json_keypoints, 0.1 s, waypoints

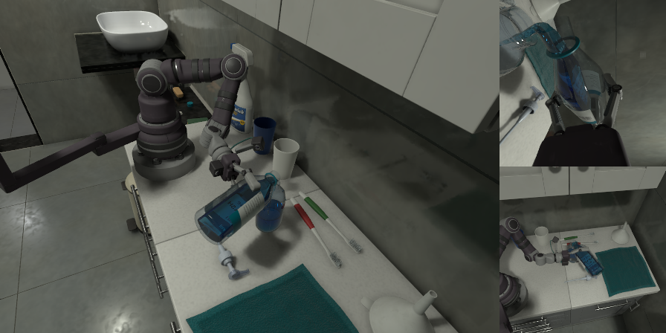R 363 -58 152, 93 -34 -11, 13 2 99, 64. Camera 597 -366 542, -48 61 -63, 75 66 7
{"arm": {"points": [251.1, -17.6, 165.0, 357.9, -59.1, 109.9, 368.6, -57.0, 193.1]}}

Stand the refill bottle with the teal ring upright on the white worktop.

{"arm": {"points": [251.1, -18.5, 163.4, 358.9, -56.9, 114.4, 367.6, -59.3, 179.7]}}
